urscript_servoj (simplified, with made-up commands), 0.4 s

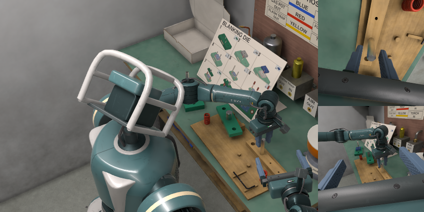R joints 25 19 18 123 -83 88 -34, 414 -166 336, 32 95 -7, 94 -31 11, 110. L joints 74 16 -72 70 -109 97 -38, 550 81 100, 0 0 -100, -100 -3 0, 34. Torso joints 357. Base. Camera -130 -765 1275, 23 70 -67, 92 -39 -9
right: servoj([0.4342, 0.3295, 0.3072, 2.1442, -1.4465, 1.5408, -0.5971])
right: rq_move(0)
left: servoj([1.2995, 0.2829, -1.2566, 1.2165, -1.8985, 1.6972, -0.6712])
left: rq_move(177)
set_torso([0.357])
set_base([0.000, 0.000, 0.0000])

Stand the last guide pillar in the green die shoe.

left: servoj([1.2993, 0.2833, -1.2565, 1.2174, -1.8987, 1.6969, -0.6710])
left: rq_move(255)
